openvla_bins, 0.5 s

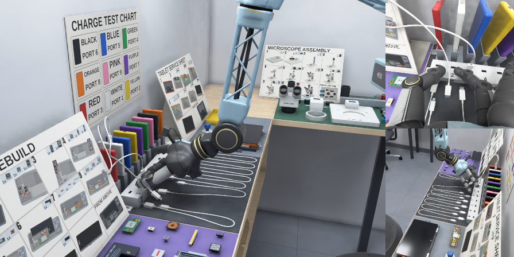R -133 140 1050, -82 46 35, 20 -35 91, 18, tips 0 -22 176, 30 125 157, 0 20 178, -30 125 157. Base. Camera 574, 1 -93 -36

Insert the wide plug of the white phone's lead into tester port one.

156 123 118 128 133 130 46 128 128 128 128 128 128 128 127 128 128 128 128 128 128 128
